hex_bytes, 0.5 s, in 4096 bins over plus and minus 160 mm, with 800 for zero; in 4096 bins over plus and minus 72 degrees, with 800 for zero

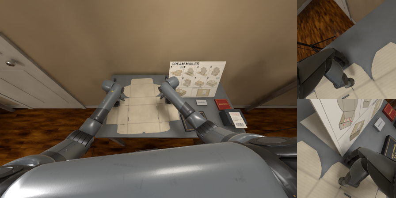R 137 712 447, -54 84 -3, 84 54 4, 51, tips 17 12 124, 26 79 125, 6 80 125, -16 81 121. L -238 712 424, 54 84 3, 84 -54 6, 51, tips 17 -13 124, 27 -79 124, 6 -80 124, -16 -81 121. Base. Head -6 58. Camera 1524, 0 85 53, 100 0 0

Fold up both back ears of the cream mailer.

7FD7668438008008006E880080080080281A7FB8007FB7F980080080080289583A8008008006FA8008008008017F380B8007FC7FA800800800800800800800800
